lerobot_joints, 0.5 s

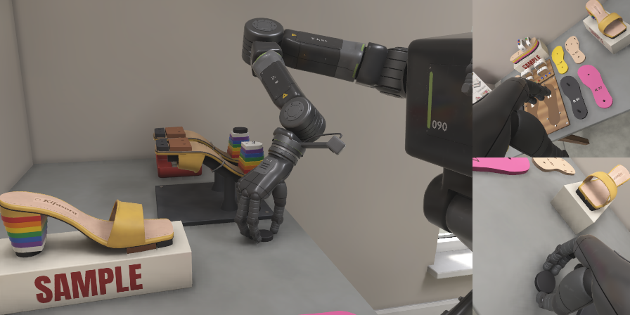R joints 112 35 -125 127 42 -57 95, 433 -87 15, 0 1 -100, 96 29 0, 32, tips 15 20 125, 24 67 126, 6 68 125, -10 40 66, -21 39 60. L joints 120 71 -58 133 100 -107 63, 325 265 315, 0 0 -100, -100 0 0, 96, tips 15 12 123, 21 -106 124, 4 -106 125, -13 -107 122, -28 -104 102. Torso joints 216. Base. Camera 708 534 343, -32 -91 -27, -94 33 1
{"right_j1.pos": 112.5, "right_j2.pos": 35.3, "right_j3.pos": -125.1, "right_j4.pos": 127.1, "right_j5.pos": 41.8, "right_j6.pos": -57.1, "right_j7.pos": 95.0, "right_grip.pos": 34, "right_thumb_x.pos": 14.9, "right_thumb_y.pos": 20.1, "right_thumb_z.pos": 125.0, "right_index_x.pos": 23.9, "right_index_y.pos": 66.9, "right_index_z.pos": 126.1, "right_middle_x.pos": 6.4, "right_middle_y.pos": 67.8, "right_middle_z.pos": 125.4, "right_ring_x.pos": -9.6, "right_ring_y.pos": 40.4, "right_ring_z.pos": 65.6, "right_little_x.pos": -21.4, "right_little_y.pos": 39.3, "right_little_z.pos": 59.5, "left_j1.pos": 119.5, "left_j2.pos": 70.7, "left_j3.pos": -58.0, "left_j4.pos": 133.2, "left_j5.pos": 99.6, "left_j6.pos": -106.7, "left_j7.pos": 62.7, "left_grip.pos": 100, "left_thumb_x.pos": 15.1, "left_thumb_y.pos": 12.0, "left_thumb_z.pos": 123.1, "left_index_x.pos": 21.1, "left_index_y.pos": -105.7, "left_index_z.pos": 124.2, "left_middle_x.pos": 4.0, "left_middle_y.pos": -106.2, "left_middle_z.pos": 125.3, "left_ring_x.pos": -12.5, "left_ring_y.pos": -106.9, "left_ring_z.pos": 121.5, "left_little_x.pos": -28.1, "left_little_y.pos": -104.4, "left_little_z.pos": 102.2, "t1.pos": 215.9, "forward.pos": 0.0, "left.pos": 0.0, "turn_left.pos": 0.0}

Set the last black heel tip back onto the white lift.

{"right_j1.pos": 112.3, "right_j2.pos": 35.2, "right_j3.pos": -125.2, "right_j4.pos": 127.1, "right_j5.pos": 41.5, "right_j6.pos": -57.3, "right_j7.pos": 95.2, "right_grip.pos": 15, "right_thumb_x.pos": 15.4, "right_thumb_y.pos": 26.8, "right_thumb_z.pos": 123.8, "right_index_x.pos": 23.4, "right_index_y.pos": 61.9, "right_index_z.pos": 125.0, "right_middle_x.pos": 6.5, "right_middle_y.pos": 64.9, "right_middle_z.pos": 124.7, "right_ring_x.pos": -9.6, "right_ring_y.pos": 40.4, "right_ring_z.pos": 63.1, "right_little_x.pos": -21.4, "right_little_y.pos": 39.3, "right_little_z.pos": 57.5, "left_j1.pos": 119.6, "left_j2.pos": 70.6, "left_j3.pos": -58.0, "left_j4.pos": 133.1, "left_j5.pos": 99.6, "left_j6.pos": -106.8, "left_j7.pos": 62.7, "left_grip.pos": 100, "left_thumb_x.pos": 15.1, "left_thumb_y.pos": 12.0, "left_thumb_z.pos": 123.1, "left_index_x.pos": 21.1, "left_index_y.pos": -105.7, "left_index_z.pos": 124.2, "left_middle_x.pos": 4.0, "left_middle_y.pos": -106.2, "left_middle_z.pos": 125.3, "left_ring_x.pos": -12.5, "left_ring_y.pos": -106.9, "left_ring_z.pos": 121.5, "left_little_x.pos": -28.1, "left_little_y.pos": -104.4, "left_little_z.pos": 102.2, "t1.pos": 215.8, "forward.pos": -0.1, "left.pos": 0.0, "turn_left.pos": 0.0}
